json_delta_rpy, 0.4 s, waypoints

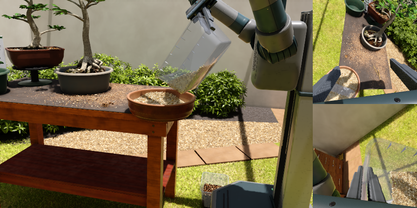R 334 269 1193, -34 72 -61, 70 -24 -67, 12. L 534 167 1465, 61 -29 -74, 10 -89 44, 128. Camera 276 1392 1203, 22 -94 -27, -97 -23 2

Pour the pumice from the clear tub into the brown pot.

{"right": {"position": {"x": 7.8, "y": -2.2, "z": 4.0}, "rotation": {"roll": 0.3, "pitch": 2.6, "yaw": 0.0}, "grip": 0.00}, "left": {"position": {"x": -0.2, "y": 0.1, "z": 0.2}, "rotation": {"roll": 0.4, "pitch": 0.3, "yaw": 0.0}}}
